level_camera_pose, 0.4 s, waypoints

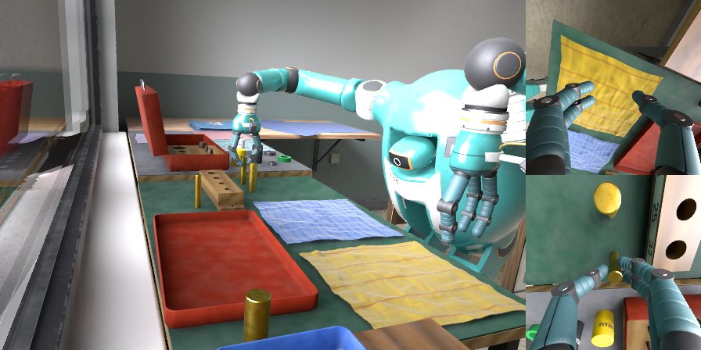R -42 273 1224, -1 100 -1, -94 -1 -34, 13, tips 0 -16 146, 12 14 147, -12 15 147. L 306 209 554, -1 100 0, -78 -1 -63, 53, tips 0 36 145, 12 -34 146, -12 -34 146. Base. Camera 349, 1 25 97, 100 -6 0
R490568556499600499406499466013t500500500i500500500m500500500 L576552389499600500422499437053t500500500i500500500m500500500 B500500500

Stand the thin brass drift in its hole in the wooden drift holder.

R490568556499600500406499466000t500506498i500495499m500495498
